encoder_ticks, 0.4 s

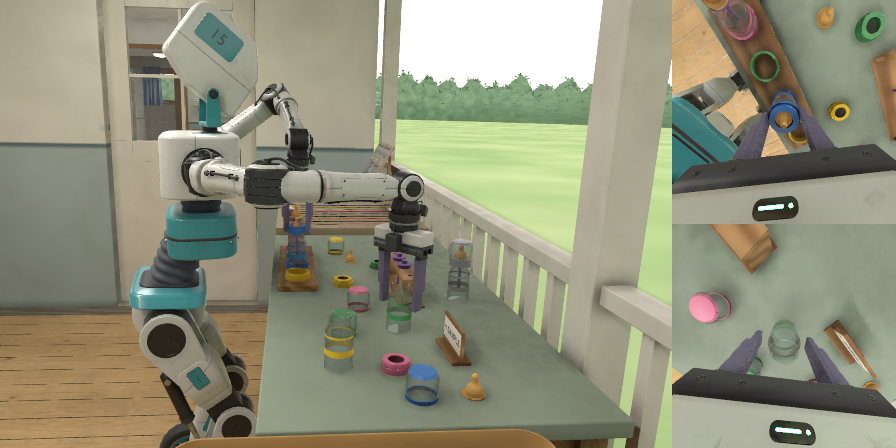R joints 99 72 -101 80 -87 88 -24, 461 -512 72, 0 0 -100, 52 -85 -1, 80. L joints 129 0 -110 105 126 -65 151, 312 -57 142, 0 0 -100, 87 -48 0, 56. Torso joints 327. Base. Camera 24 -1574 493, 25 94 -21, 97 -25 2
3172,2873,900,2957,1062,3051,1771,80,3513,2044,800,3239,3486,1304,3764,56,327,0,0,2048

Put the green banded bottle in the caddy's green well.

3168,2873,900,2957,1062,3045,1770,80,3466,2055,828,3245,3433,1278,3538,47,327,0,0,2048
